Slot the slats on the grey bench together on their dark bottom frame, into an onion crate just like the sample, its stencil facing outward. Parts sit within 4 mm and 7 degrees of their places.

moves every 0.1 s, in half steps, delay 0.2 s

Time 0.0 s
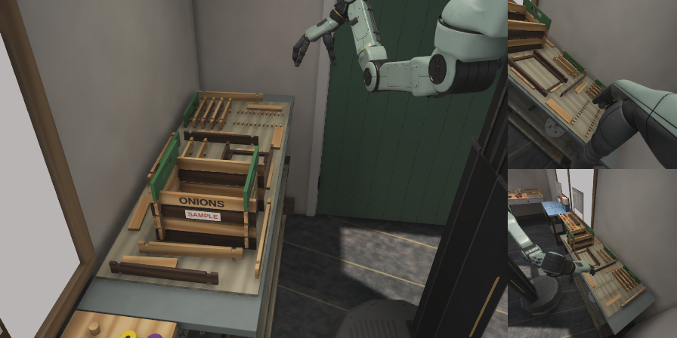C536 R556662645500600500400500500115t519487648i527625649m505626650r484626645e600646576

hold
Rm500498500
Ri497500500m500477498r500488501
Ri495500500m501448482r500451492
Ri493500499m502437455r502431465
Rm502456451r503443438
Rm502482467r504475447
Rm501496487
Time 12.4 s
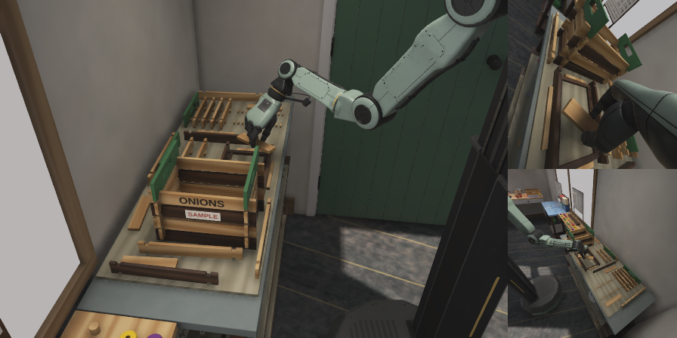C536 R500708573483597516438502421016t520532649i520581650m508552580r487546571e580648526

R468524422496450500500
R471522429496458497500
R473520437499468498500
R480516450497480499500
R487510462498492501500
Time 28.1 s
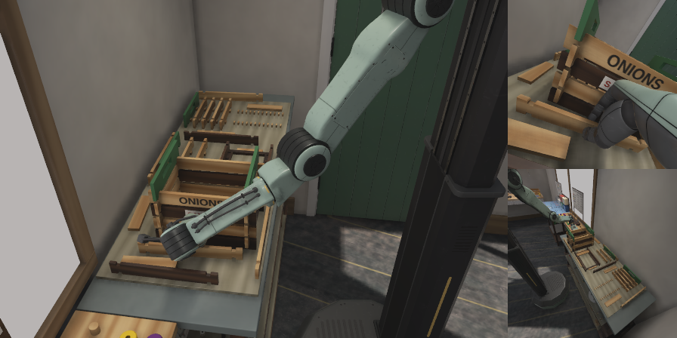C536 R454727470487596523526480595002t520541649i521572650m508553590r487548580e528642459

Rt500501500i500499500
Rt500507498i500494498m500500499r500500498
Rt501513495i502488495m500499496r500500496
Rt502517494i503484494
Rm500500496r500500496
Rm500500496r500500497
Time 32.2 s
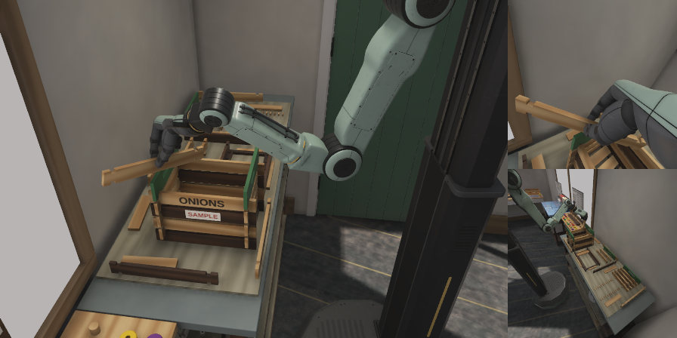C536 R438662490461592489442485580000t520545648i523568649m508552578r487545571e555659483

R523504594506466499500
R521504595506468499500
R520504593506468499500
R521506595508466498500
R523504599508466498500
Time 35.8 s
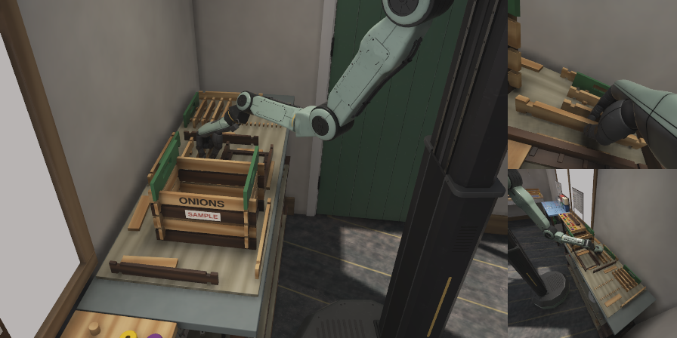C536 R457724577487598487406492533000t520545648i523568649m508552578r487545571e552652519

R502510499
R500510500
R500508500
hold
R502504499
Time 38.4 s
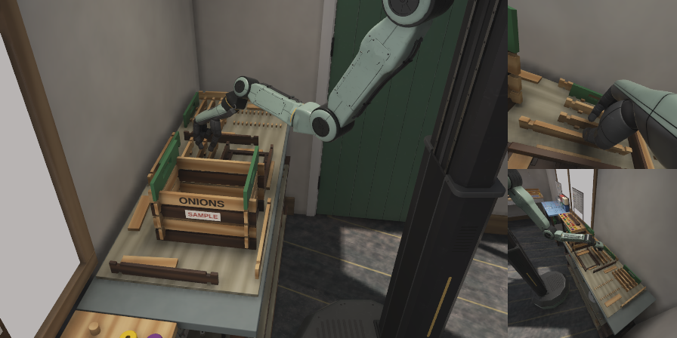C536 R456711576489598485406495534006t519538649i521575650m508553590r487548579e553653518

R497478499499500498500t500502500i500497500
R495454496498502496500t500505500i500494500
R485434485494504494500
R474430473492508489500t501504499i501495498m500500499
R457436457491514482500t500501500i500499500
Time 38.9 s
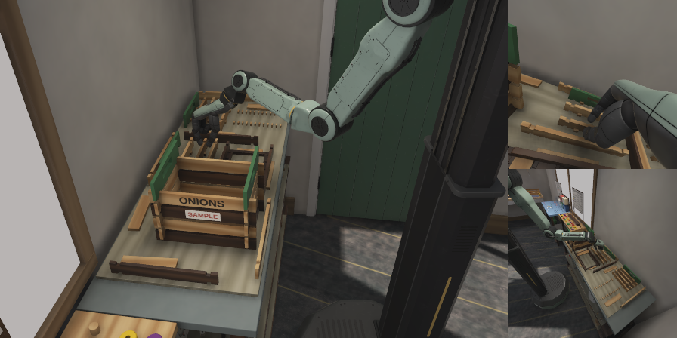C536 R454702574491598483407498535000t519542649i521570651m508553590r487549579e551652518

R440452439489518479500
R425468422492524477500
R418486410494528476500m500500501
R417498404499528480500
R420504402505530484500
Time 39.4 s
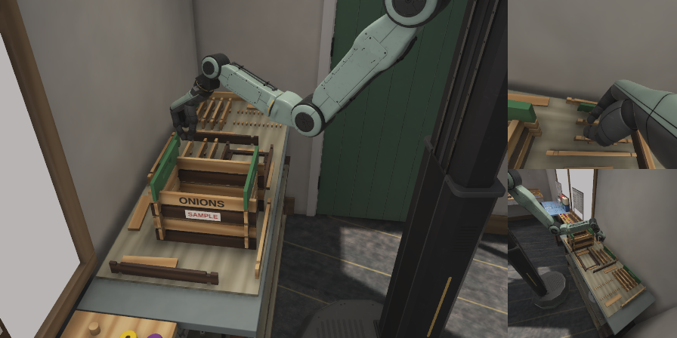C536 R438691556506597475417519553000t519543649i521569651m508553589r487549579e535646515

R425508397508530489500
R429508393512530496500
R436508389516530500500
R441508386519530506500
R450510381518528513500
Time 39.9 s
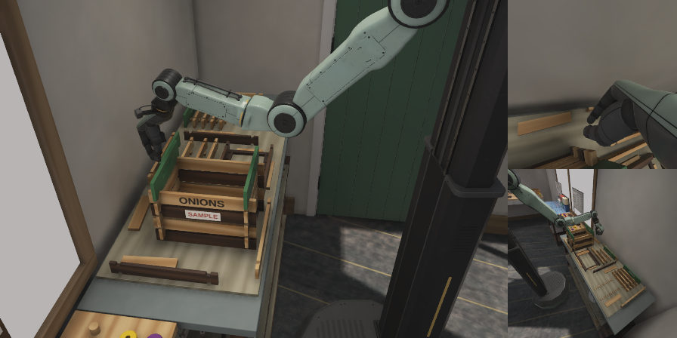C536 R418693527508598481438520576000t519543649i521569651m508553590r487549579e520639500

R457510378518526517500
R468512376518524525500
R474510375516522530500
R481512376515520533500
R484512381513516536500
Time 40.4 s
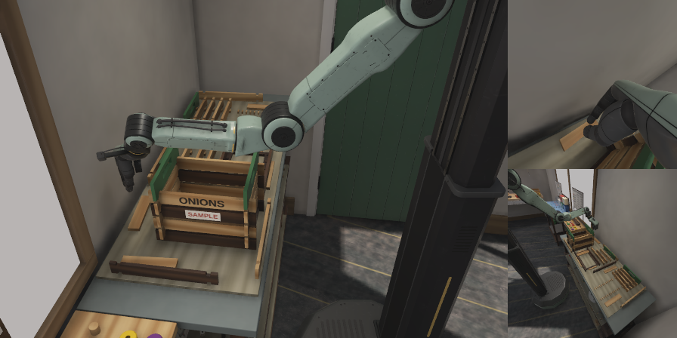C536 R406696494487599498457496590000t519543649i521569651m508553590r487549579e517637479

R488512397507510530500
R490508417504504520500
R490504439501502511500
R493504461
R496502480
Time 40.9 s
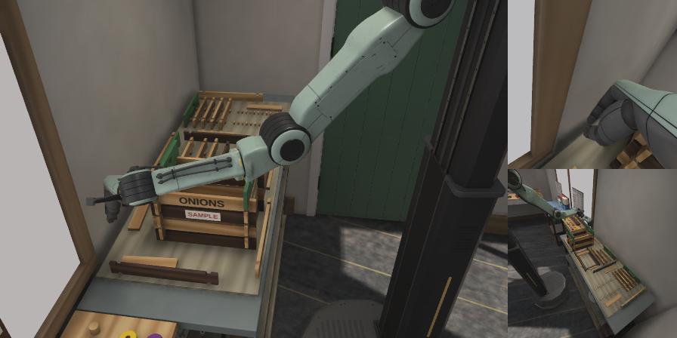C536 R402698469464593508468480593000t519543649i521569651m508553590r487549579e516634464

R499502494500500500500
R500500500
hold
hold
hold
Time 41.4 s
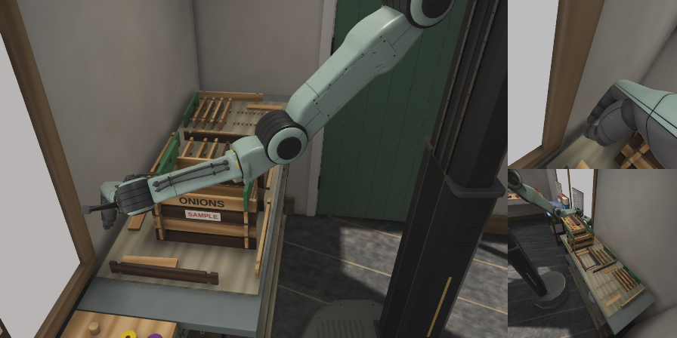C536 R401698466464593508468480593000t519543649i521569651m508553590r487549579e515632462

R500504500
R500514500e503516501
R500528500e503536501
R500544500e501544502
R500552500e497540499
R500552500e497538499
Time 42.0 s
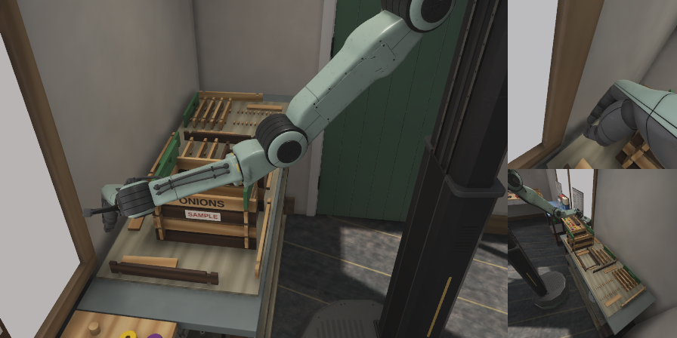C536 R402703466464593507468480593000t519543649i521569651m508553590r487549579e515638462

R500544500e500540500
R500540500e501542502
R500540500e501542502
R500542500e501542502
R500538500e503544501
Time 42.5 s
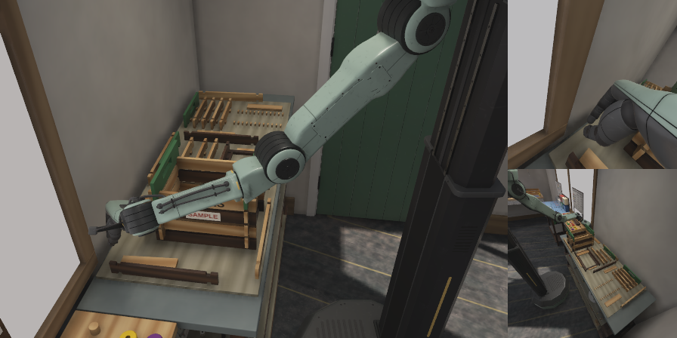C536 R402716466464593507468480593000t519543649i521569651m508553590r487549579e514649462

R500528500e505546502
hold
hold
hold
hold
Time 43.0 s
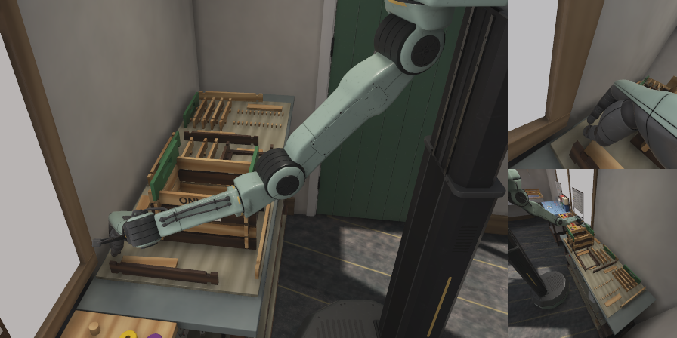C536 R401723466464593507468480593000t519543649i521569651m508553590r487549579e515657462

hold
R500516500
R500530500
R500530500
R502524499
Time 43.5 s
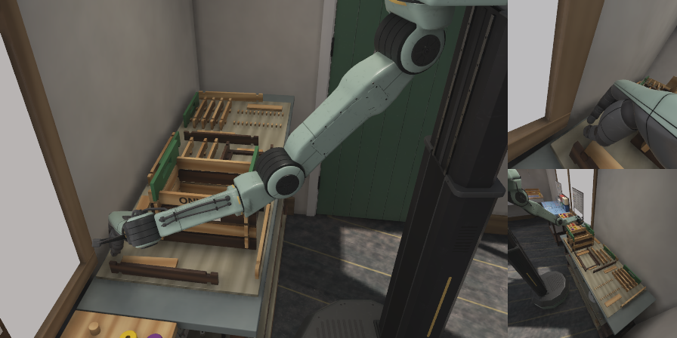C536 R402726466464593508468480593000t519543649i521569651m508553590r487549579e513656462

R509516500
R517508498
R524504498
R529502498
R530502497
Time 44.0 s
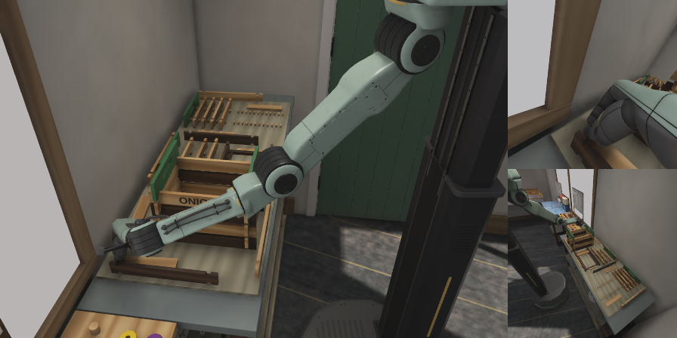C536 R404730466464593507468480593000t520543649i521569651m508553590r487549579e516659462

R534502496
R537502496
R541500496
R544500497
R546500496
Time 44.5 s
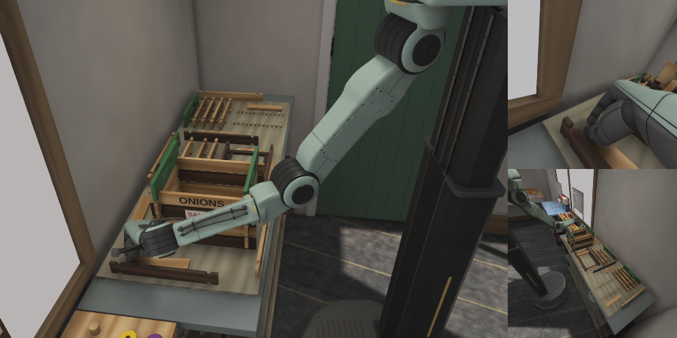C536 R413730465464593507468480593000t520543649i521569651m508553590r487549579e528668464

R546502496
R547502495
R547502495
R547502495
R547502495
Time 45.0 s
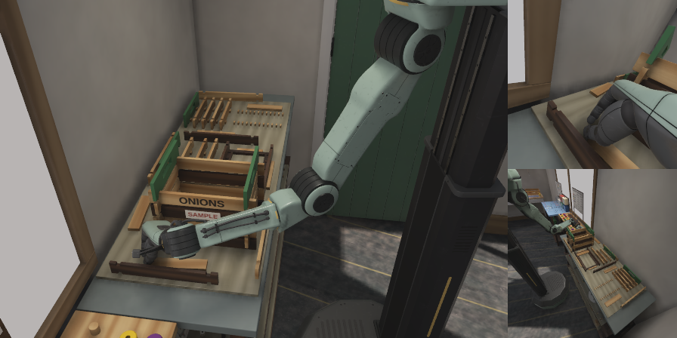C536 R426730464464593507468480593000t520543649i521569651m508553590r487549579e540676467

R546500496
R543500495
R541502496
R539502497
R535500497
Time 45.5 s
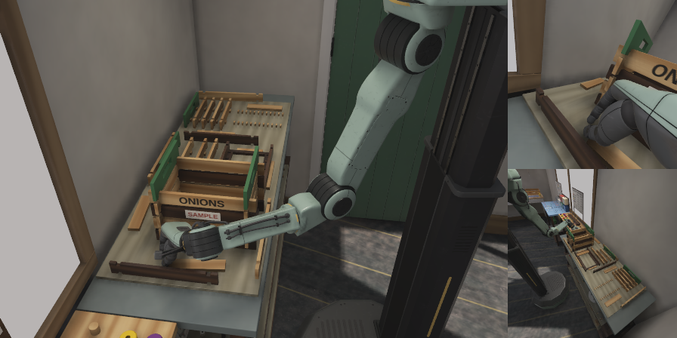C536 R439730462464593507468480593000t520543649i521569651m508553590r487549579e551681470

R530500497
R528500497
R524502498
R517500498
R506498499
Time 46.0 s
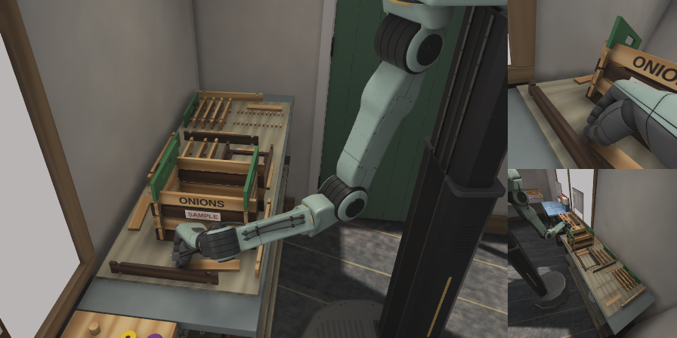C536 R448730462464593507468480593000t520543649i521569651m508553590r487549579e558684472

R498496501
hold
hold
hold
R500496500
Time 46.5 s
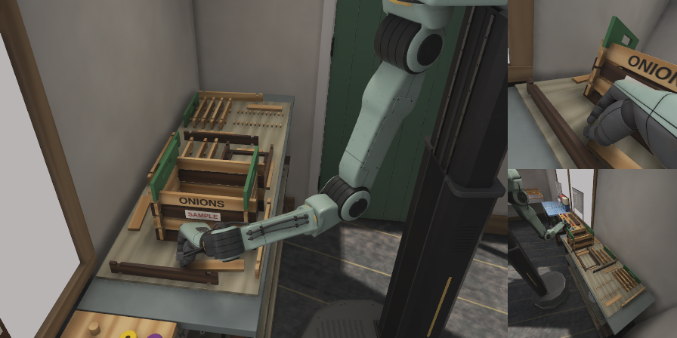C536 R449730462464593508468480593000t520543649i521569651m508553590r487549579e559684472

R500484500e500486500
R500468500e500468500
R500456500e500458500
R500448500e500458500
R500454500e500460500
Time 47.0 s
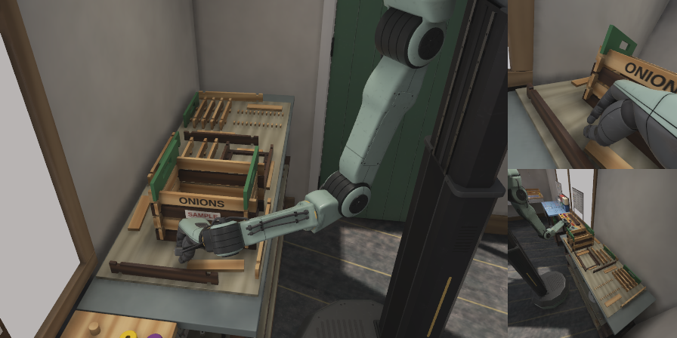C536 R449723462464593508468480593000t520543649i521569651m508553590r487549579e559678472

R500458500e500460500
R500462500e500460500
R500460500e500460500
R500460500e500460500
R500462500e500460500
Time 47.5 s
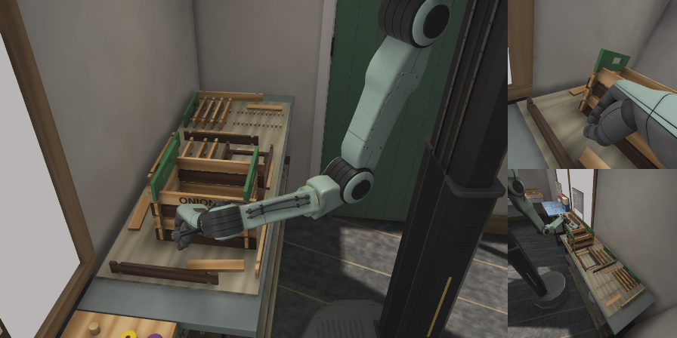C536 R449711462464593508468480593000t520543649i521569651m508553590r487549579e559667472

R500470500e500460500
R500484500e501472502
hold
hold
hold
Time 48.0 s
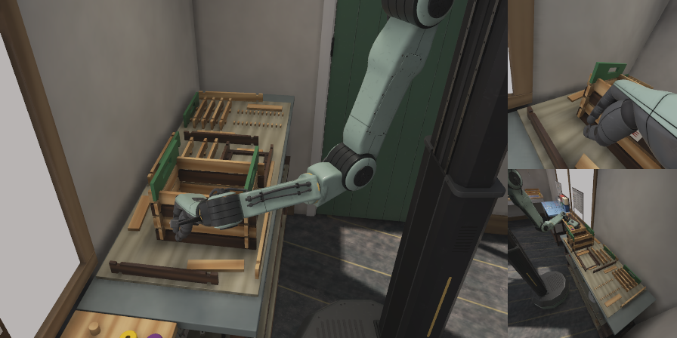C536 R449705462464593508468480593000t520543649i521569651m508553590r487549579e559659472

hold
R512510498499502498500
R528522497495508496500t500496500i500504499
R543532495493516490500t500493500i499507499
R554538494488522486500t500490500i499510500
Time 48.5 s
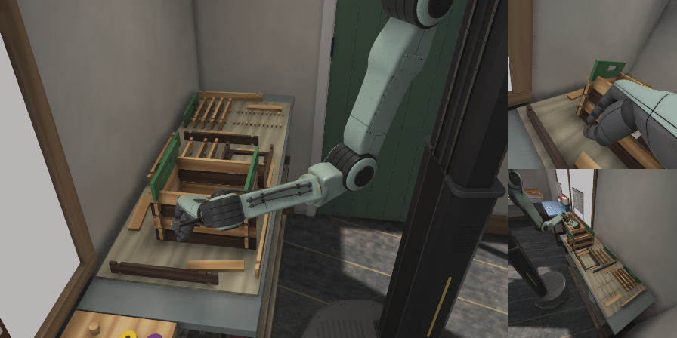C536 R452707461466594507470482594000t519542649i521569650m508553590r487549579e560659472

R560546493486528482500t500489500i498511500
R564550493485530481500t500490500i499510500
R558544494488526482500
R548536497490522485500
R535528497493514490500
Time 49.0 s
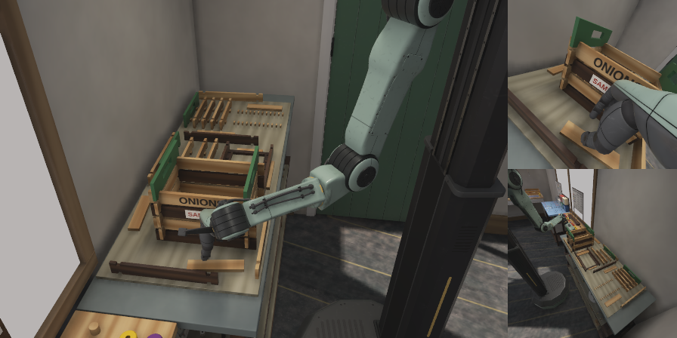C536 R469720459481598502492496600022t519528649i520585650m508553590r487549579e560659472

R524520498496506493500
R513508500498502496500
hold
R499500498
R499500498
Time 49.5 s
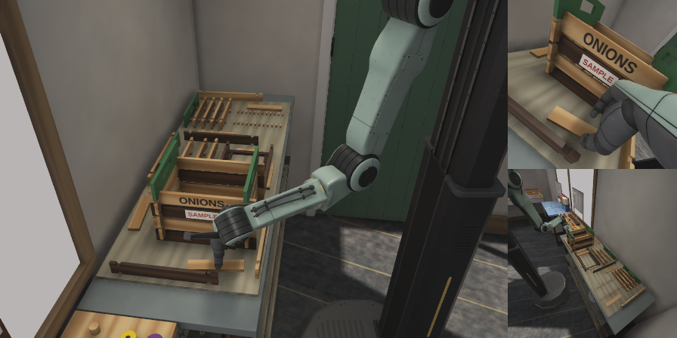C536 R475724459486599500499500600023t519527649i520585650m508553590r487549579e561660472

R500502500
R500510500
R500520500
R500524500
R500522500500502500500
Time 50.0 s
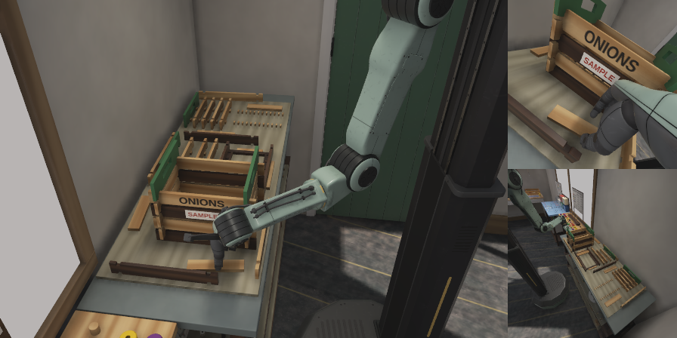C536 R475727459486599500499500600023t519527649i520585650m508553590r487549579e561660472

R500518500
R500514500
R501510502
R501506502
hold
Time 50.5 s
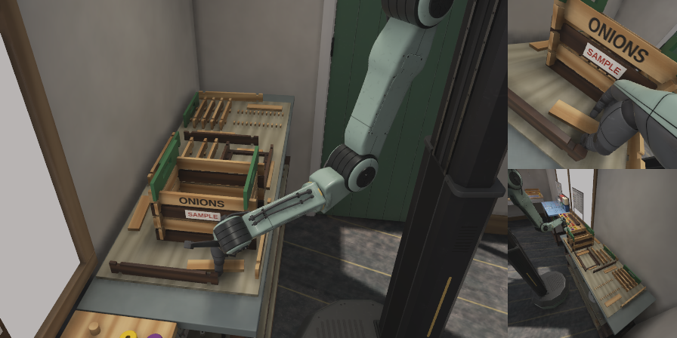C536 R475731459486599500500500600023t519527649i520585650m508553590r487549579e560659471

hold
Rt500504500i500497500
Rt500506500i500496500
Ri500496500
Rt500506500i500495500
R501502502t500506500i499500500
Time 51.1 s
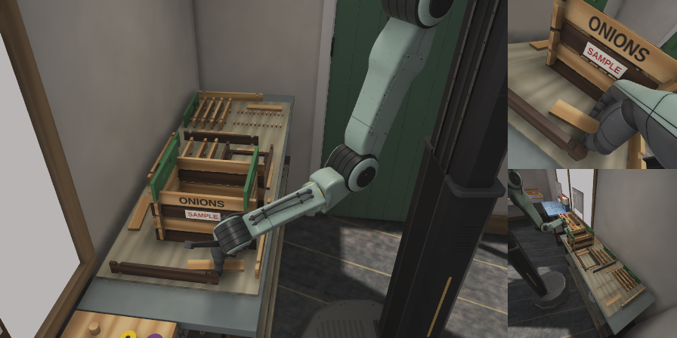C536 R475731459486599500500501600021t519528649i520583650m508553590r487549579e560659471

Rt500504499i500498499m500500499
Rt501510497i501492498m500500497r500500498
Rt501515496i502486497m500499496r500500496
Rt501517496i502485497m500500496
Rm500500496r500500497
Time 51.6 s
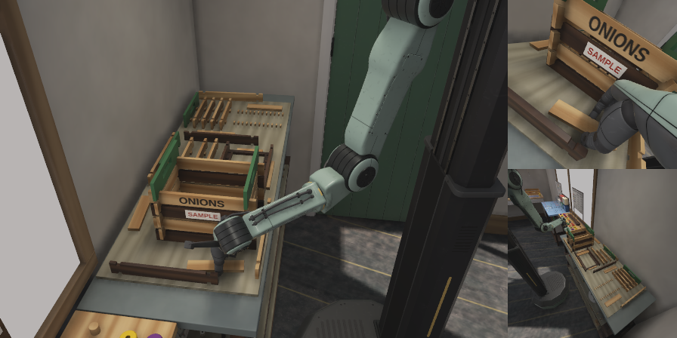C536 R475732459486599500500500600017t520530649i520580650m508553587r487549577e560659471

Rm500500496r500500497
Rm500500496r500500497
Rm500500496r500500497
Rr500497499
Rr500497499
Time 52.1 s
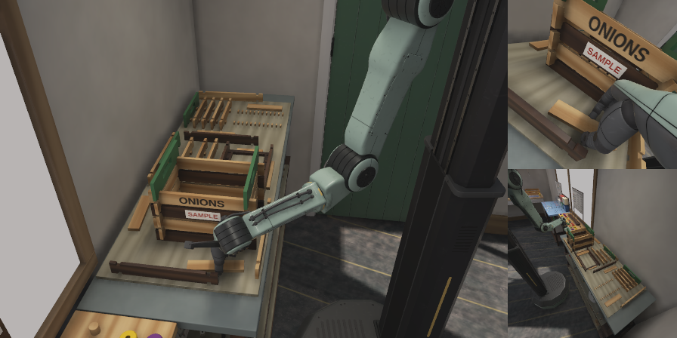C536 R475731459486599500500500600017t520530649i520580650m509553580r487549572e560659471

hold
hold
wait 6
R501484502
R500462500500498500500
R490442494502492504500
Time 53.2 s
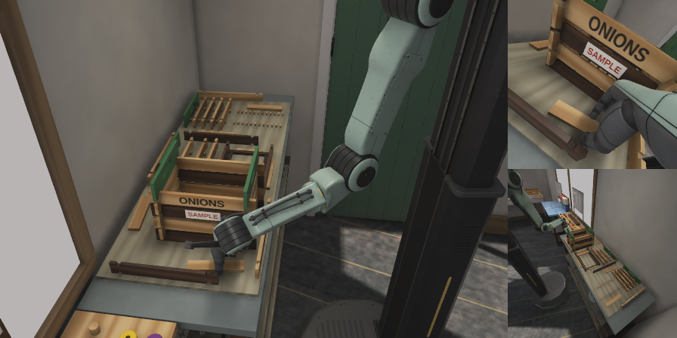C536 R475730459486599500500500600017t519531649i520580650m509553580r487546571e560659472

R484430491504486507500
R476412490505482509500
R473398492503480510500
R477392503494484510500
R480392518484488513500
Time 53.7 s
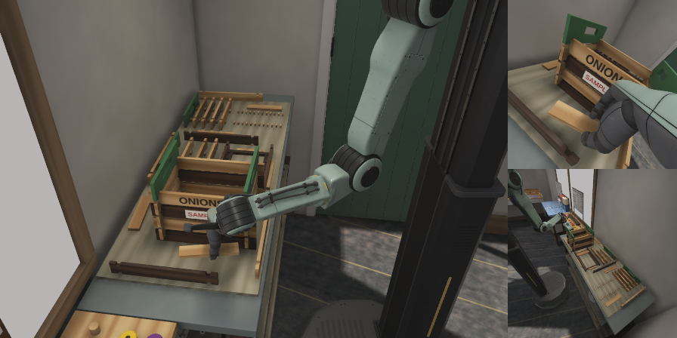C536 R470708457480598500487497599017t519531649i520580650m509553579r487546571e563660473

R484392534476496515500
R489396547472504515500
R495410559479508516500
R501428570492512518500
R509446584509518520500
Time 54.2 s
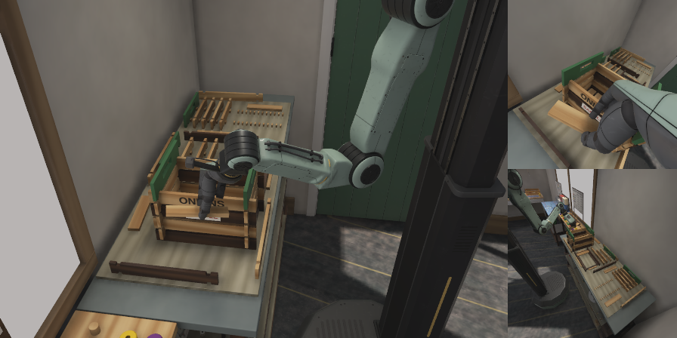C536 R466680466467592480484515598017t519531649i520580650m509553579r487546571e565661478

R514460594524522519500
R518476602533522514500
R519490603536522508500
R518500606531520499500
R519510608525516491500
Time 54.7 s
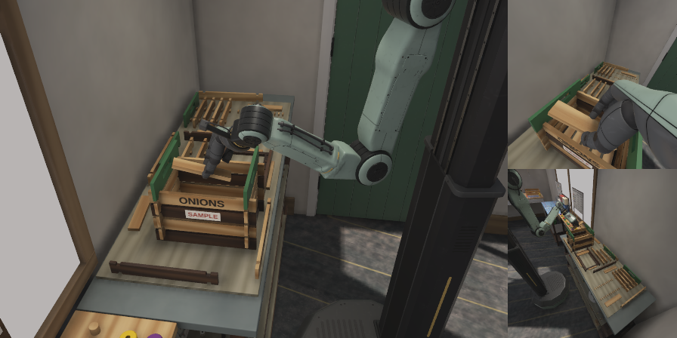C536 R469670493453588505501494600017t519531649i520580650m509553579r487546571e573663482

R518516610514514484500
R519524612503512476500
R519532608494510472500
R520542605487510471500
R522554601480508472500
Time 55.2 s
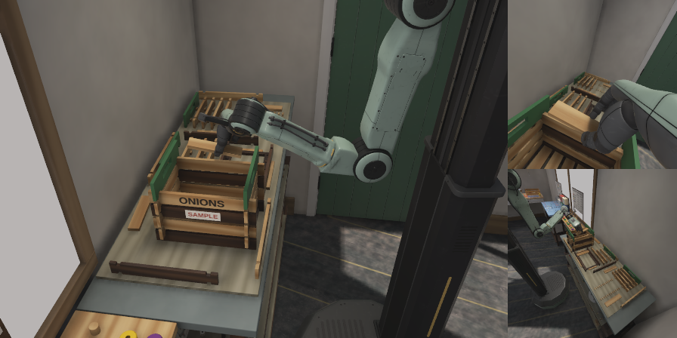C536 R475675524470594517510486598017t519531649i520580650m509553579r487546571e572663486

R525566593476506476500
R530578582474504485500
R531588572475502491500
R532592560476502497500
R531590549477504499500
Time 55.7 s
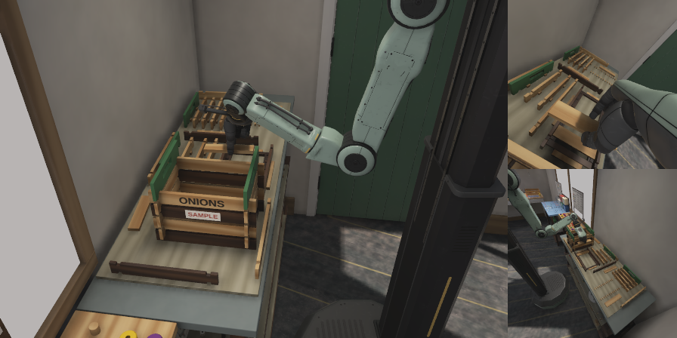C536 R483695547489599495513507599017t519531649i520580650m509553579r487546571e567662492

R525578539479502500500
R519564531485502501500
R514550522491502500500
R512534514493502499500
R506516506
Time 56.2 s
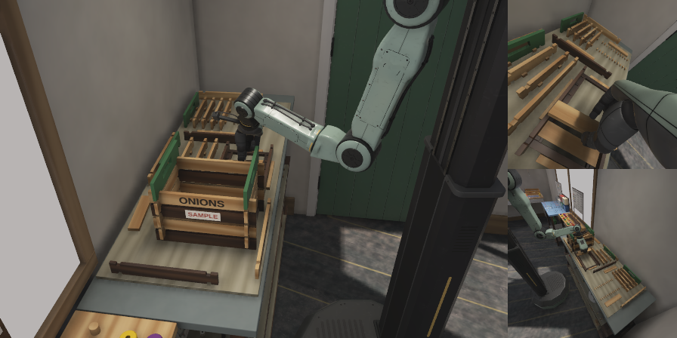C536 R489714557489597477515524596017t519531649i520580650m509553579r487546571e568662495

R501506502500500500500
hold
R502500499
hold
R500504500503502501500
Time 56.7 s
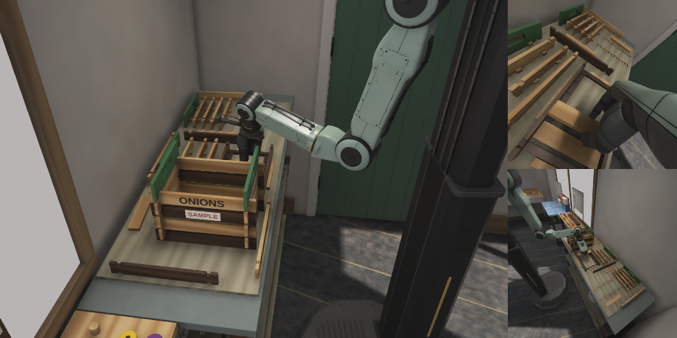C536 R490716557489596475515526595017t519531649i520580650m509553579r487546571e568662496

R497508499504502503500
R497510499504502503500
R500512500
R500512500
R500510500
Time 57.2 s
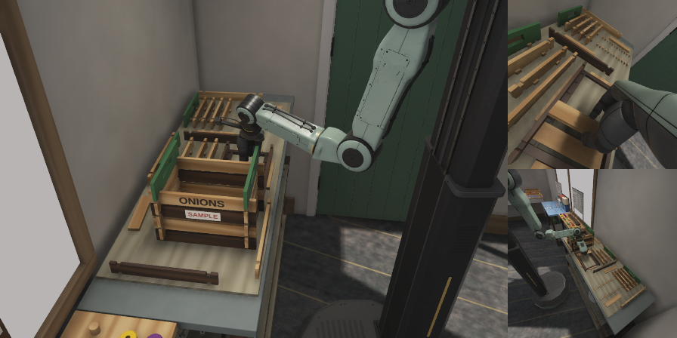C536 R490719558487597478516524596017t519531649i520580650m509553579r487546571e569662495

R496508500
R494506501
R494506501
R496508500
R498510501
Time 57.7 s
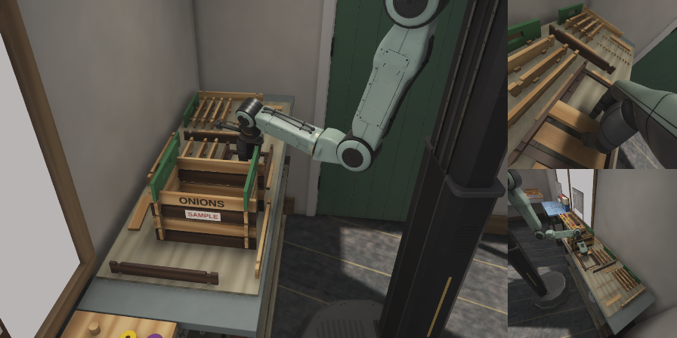C536 R489721558487597478516524596017t518531649i520580650m509553579r487546571e569662495

R500510500499500503500
R500510500500500504500
R500512500501500506500
R502512499501500506500
R502512499501500506500
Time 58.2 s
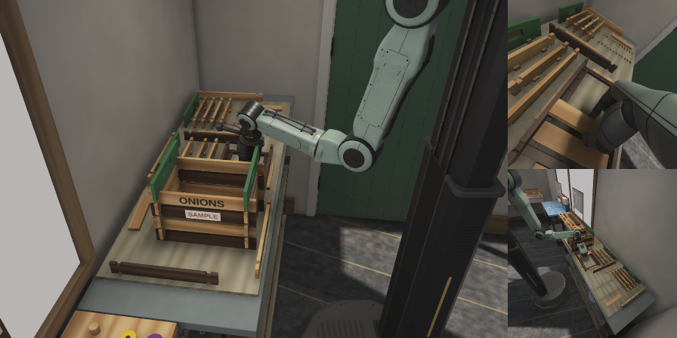C536 R489724558485596478516524596017t518531648i520580650m509553579r487546571e570662495

R502512499501500506500
R501510502
R501512502
R500508500503500501500
R499506498504500500500
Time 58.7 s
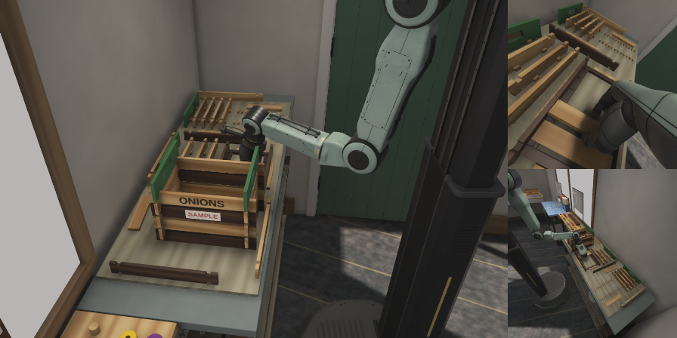C536 R489727558481596478515525596017t518531649i520580650m509553579r487546571e572662493

R500502500508500498500
R501504502508500498500
hold
hold
Rt501510498i502491498
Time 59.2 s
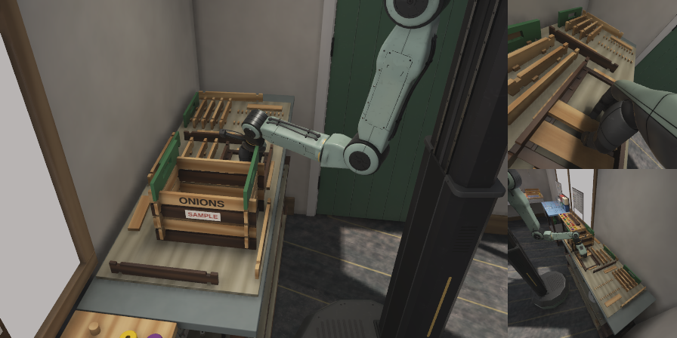C536 R489728558481597483515520597017t519531649i520580650m509553579r487546571e573662493

Rt500502500i500499500
Rt500499500i500501500
hold
R500502500t500499500i500501500
R502500499t500498500
